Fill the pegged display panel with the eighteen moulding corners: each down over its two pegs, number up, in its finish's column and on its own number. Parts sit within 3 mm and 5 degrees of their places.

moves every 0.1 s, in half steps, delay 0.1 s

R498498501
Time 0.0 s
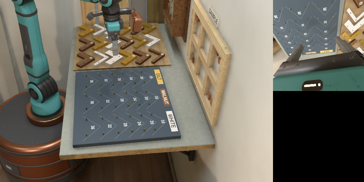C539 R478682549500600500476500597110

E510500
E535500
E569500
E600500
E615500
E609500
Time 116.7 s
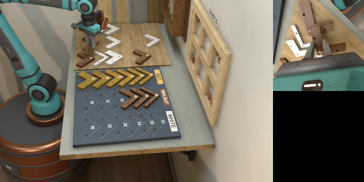C539 R445721614500600501420499560027

R560500346
R560500346
R560500346
R560500346
R560500346
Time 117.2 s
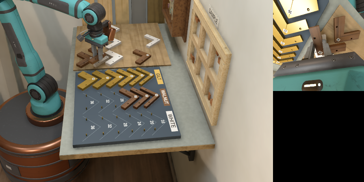C539 R456721586500600501420499560027

R560500346
R561500347
R559500349
R559500349
R559500349
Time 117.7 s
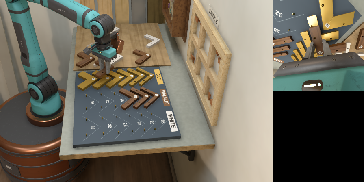C539 R468721557500600501420500560027

R559502351
R559506354497502500500
R553514366
R546524381
R536530405
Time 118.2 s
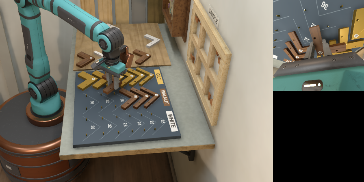C539 R479722530500600500420500560027

R528532428
R518524454500500500500
R509516473
hold
hold
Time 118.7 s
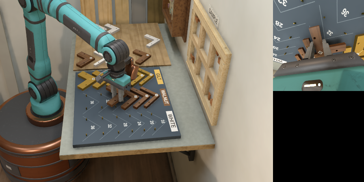C539 R484728518500600500420500560027

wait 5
R497496502
hold
hold
R497498502
R498504501
R497508500
R497512500
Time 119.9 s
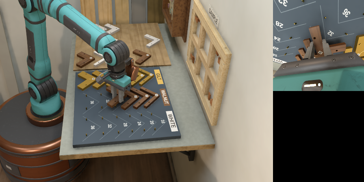C539 R484728518500600500420500560027

R497512500
R497512502
R497514502
R497514502
R498514501
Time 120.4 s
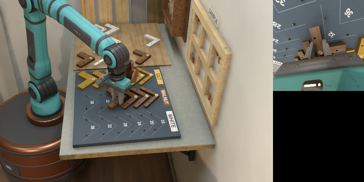C539 R484731518500600500420500560027

hold
hold
hold
hold
R498498501500500500510
R498498501500500500504
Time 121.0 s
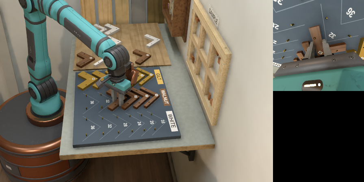C539 R484733518500600500420500560027

hold
hold
R497488502
R497472502
R498454504
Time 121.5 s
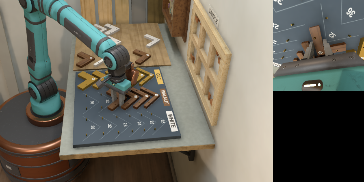C539 R484733518500600500420500560031

R500444510
R506444528500500500511
R514450555
R524462588
R532474616
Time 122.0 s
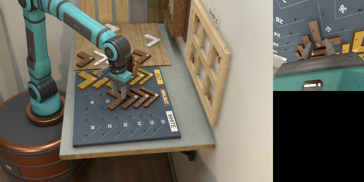C539 R485723522500600500420500560042

R539484638
R542488649
R544494655502498499500
R544496657
R545496659
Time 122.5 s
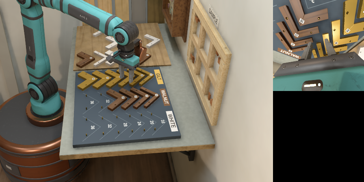C539 R493721548499600500420500560042

R544498659
R545498658
R545498658500498500500
R545498658
R544502657
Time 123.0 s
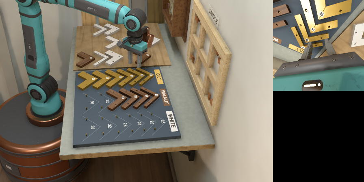C539 R502721577499600500420500559042

R542508648
R538516633
R533524612
R525526588
R516524563
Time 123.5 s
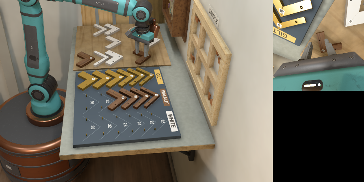C539 R510724603499600499419500559042

R508516539502498499500
R504508522
hold
hold
hold
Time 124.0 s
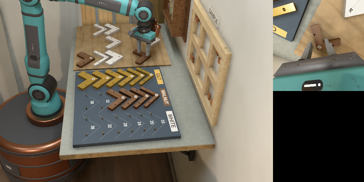C539 R511727609500600500419500558042

R498498501
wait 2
R498512501
R500526500500502500500
R500538500
R500540500
R497534500
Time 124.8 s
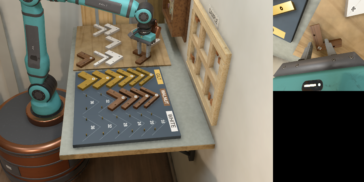C539 R512730609500600500419500559042

R497526500
hold
R498508501
hold
hold
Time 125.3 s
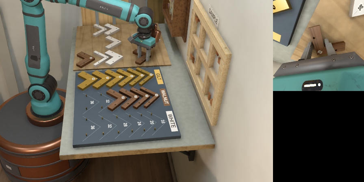C539 R512735609500600500419500559042

R497500502499500498460
R497498502499500498460
R497498502499500498464
R498498501
hold
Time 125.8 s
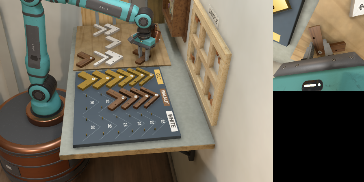C539 R512735609500600500419500559031

hold
R497498500500500500500
R497496500
R497482500
R497466500
R495446496
R492434489
R482432466
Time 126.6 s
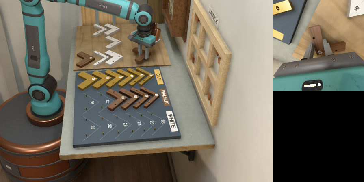C539 R511731609500600500419500559031

R471440440
R456454409
R445470387
R437484373500502500500
R434492365
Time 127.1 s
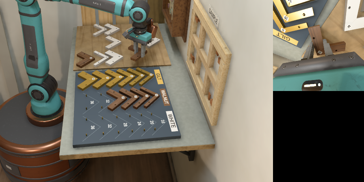C539 R505721595500600500419500559031

R433494361
R431496359
R433498358
R431498360
R431498360
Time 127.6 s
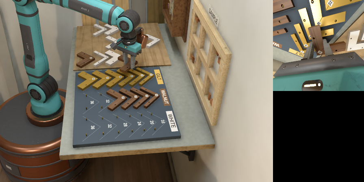C539 R493721569500600501420500559031

R431498360498502501500
R433498358
R434500360
R433502360
R433506365
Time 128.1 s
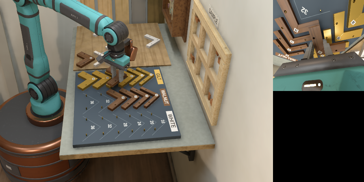C539 R481721542500600501420500560031

R439514376
R445524391
R457530412
R468530434497502500500
R477524457
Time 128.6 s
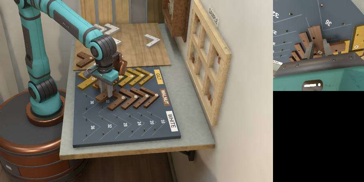C539 R471725521500600501420500560031

R486516475
hold
R495502496
hold
hold
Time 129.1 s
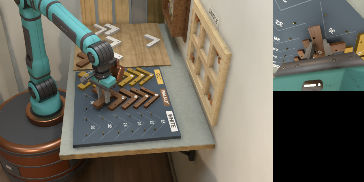C539 R469728517500600500421500561031

hold
R498498501
R498502501
R497506500
R497512500
R497512500
R498514501
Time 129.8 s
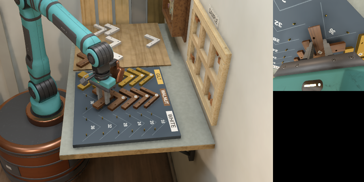C539 R469729516500600500421500561031

R498512501
R498514501
R498514501
hold
R497506502
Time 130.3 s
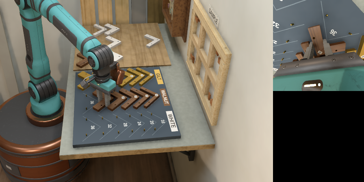C539 R469732516500600500421500561031

hold
hold
R498500501500500500510
R498500501500500500504
R498496501
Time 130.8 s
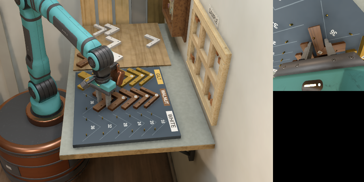C539 R469733516500600500421500561041

R498480501
R497462502
R495448506
R491442515499500498511
R484446538
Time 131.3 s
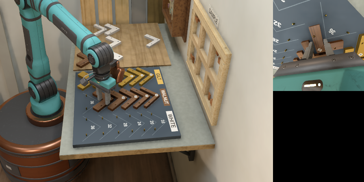C539 R469728517500600500421500561035

R473454564
R463466594
R455476618
R449486635
R444494641
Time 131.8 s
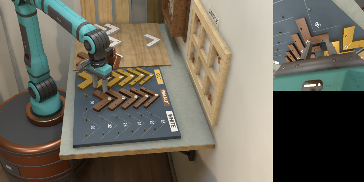C539 R463721531500600499421501561046

R444496644
R442498645
R442498645503500500500
R444498647
R442498645
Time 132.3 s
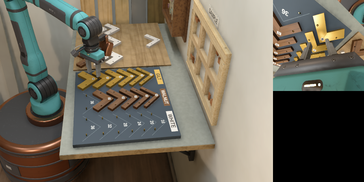C539 R453721558500600499421501561046

R442498645
R443500642
R448504639
R452512628
R455520613
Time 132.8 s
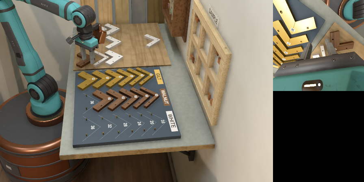C539 R443722584500600499421500561046

R464524591
R471526568
R481520545
R489512526
hold
